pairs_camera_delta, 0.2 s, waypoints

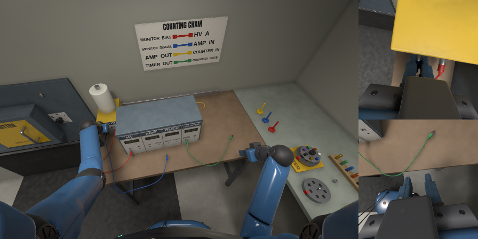R 316 156 756, -13 14 98, 97 -20 16, 28. L -457 76 981, -7 19 98, 98 -16 11, 13. Base. Head 0 52. Camera 876, -1 -62 -79

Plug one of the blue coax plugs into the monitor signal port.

R: position x=-45 y=+5 z=+10 rotation rx=-0.5 ry=+0.6 rz=+0.9 | L: position x=+0 y=+1 z=+0 rotation rx=-0.1 ry=+0.3 rz=-0.2 grip=+15 | head pan=+0.0 tilt=+0.1
